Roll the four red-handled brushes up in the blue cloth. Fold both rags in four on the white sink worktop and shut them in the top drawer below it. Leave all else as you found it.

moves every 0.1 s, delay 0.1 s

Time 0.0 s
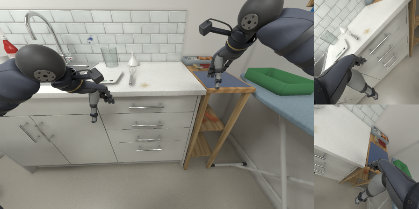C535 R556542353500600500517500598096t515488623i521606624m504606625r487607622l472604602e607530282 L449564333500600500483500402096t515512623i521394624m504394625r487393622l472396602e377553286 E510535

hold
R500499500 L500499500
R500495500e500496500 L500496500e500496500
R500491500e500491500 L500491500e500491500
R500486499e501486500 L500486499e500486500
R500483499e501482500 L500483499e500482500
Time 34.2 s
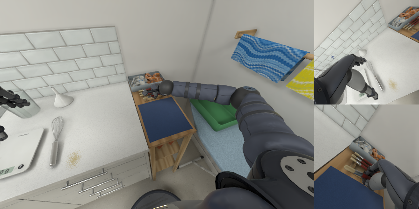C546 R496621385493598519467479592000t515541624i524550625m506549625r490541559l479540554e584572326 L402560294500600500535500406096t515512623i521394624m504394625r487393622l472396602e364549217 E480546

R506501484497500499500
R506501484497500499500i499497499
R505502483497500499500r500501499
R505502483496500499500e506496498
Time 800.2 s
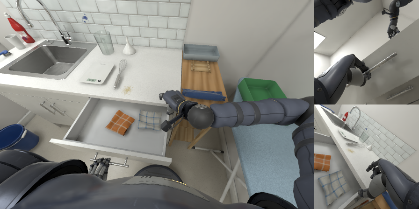C555 R510606325483593532457464583041t515508624i515585625m506543574r490541566l478539560e610566289 L438654271515521597496598479000t517458623i521450624m507454623r488450621l473442609e385603225 E509554

R504488504499502499500
R504490503
R502494501
R501497500
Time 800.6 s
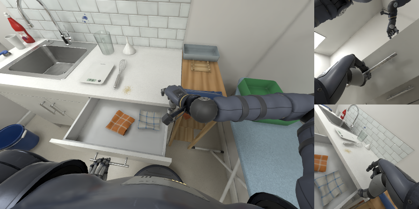C555 R512602327485594531459465584041t515508624i515585625m506543574r490541566l478539560e611561289 L439654271515521597496598479000t517458623i521450624m507454623r488450621l473442609e385603225 E509554

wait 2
R500500499 Lt504463478r501503499l500501500
L500497499
L500497500
L500497502
L500497503
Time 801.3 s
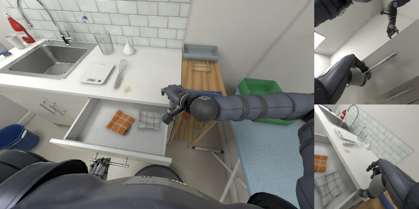C555 R512601327485594531459465584041t515508624i515585625m506543574r490541566l478539560e611561289 L439654271515521597496598479000t517458623i521450624m507454623r488449621l473442609e386603225 E509554

L501497505
L501497507
L501497509
L501497510r500501499l500501500
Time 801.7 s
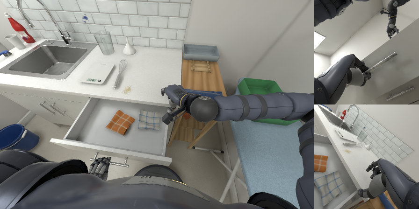C555 R512601327485594531459465584041t515508624i515585625m506543574r490541566l478539560e611561289 L439654273515521597496598479000t516458623i521450624m507455623r489452620l473442609e386603226 E509554

L502497512
L502497515
L503497517l499501500
L503497518
